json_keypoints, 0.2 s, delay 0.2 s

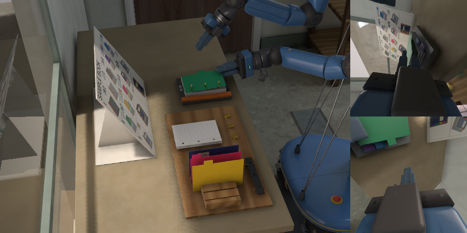R 604 -168 108, 64 6 -76, 77 0 64, 0. L 547 -63 55, 99 10 -13, -13 1 -99, 12. Base. Camera 877 1413 1109, -8 -76 -64, -99 14 -5
{"right": {"points": [526.5, -174.8, 199.6, 595.9, -168.1, 101.4, 611.2, -168.1, 114.2]}, "left": {"points": [428.6, -75.2, 70.1, 545.0, -63.0, 39.1, 549.1, -63.2, 71.1]}, "base": [0.0, 0.0, 0.000]}

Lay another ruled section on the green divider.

{"left": {"points": [418.0, -80.1, 70.8, 534.9, -74.1, 39.8, 538.9, -74.5, 71.8]}, "base": [0.0, -0.1, 0.000]}
